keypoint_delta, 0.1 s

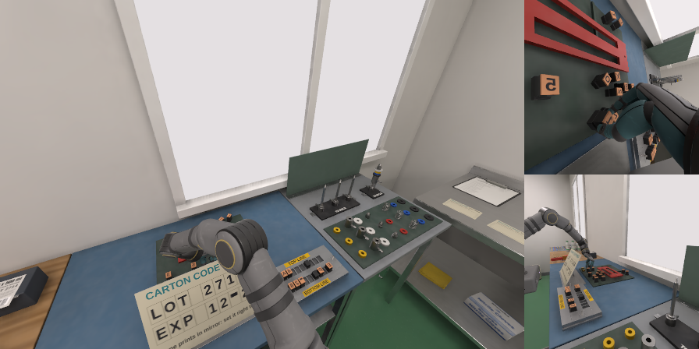R -184 682 447, 24 94 -23, 51 8 86, 8, tips 13 24 105, 13 53 105, 6 36 55. Base. Head -26 31. Camera 742, 0 52 85, 100 0 0

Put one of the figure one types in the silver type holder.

R521467511503501506493501493t502517495i503484494m500500499 B500500500
